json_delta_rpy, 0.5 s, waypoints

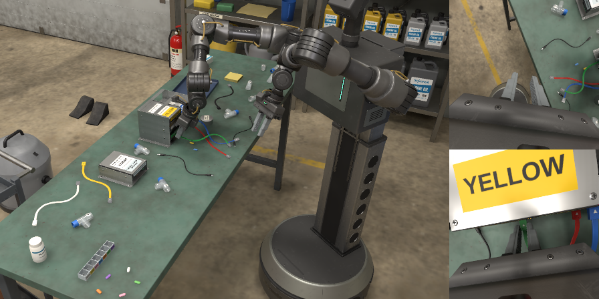R 545 -385 41, 22 -32 -92, -82 -57 0, 13. L 411 -36 204, 43 -1 -90, -2 -100 0, 27. Base. Camera 1349 1101 1142, -47 -67 -57, -83 56 3

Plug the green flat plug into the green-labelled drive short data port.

{"right": {"position": {"x": 7.5, "y": -10.9, "z": -0.1}, "rotation": {"roll": -0.5, "pitch": -0.5, "yaw": 0.0}, "grip": 0.00}, "left": {"position": {"x": 1.0, "y": -1.2, "z": -0.5}, "rotation": {"roll": 0.0, "pitch": 0.1, "yaw": 0.0}}}
